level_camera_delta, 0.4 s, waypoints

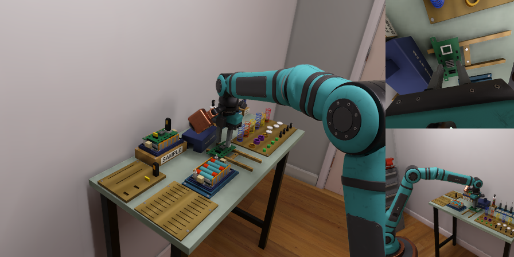R 148 517 944, 0 100 0, 79 0 -61, 31. Camera 1348, 3 45 90, 100 -6 0

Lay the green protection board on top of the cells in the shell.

R501522501500500500500
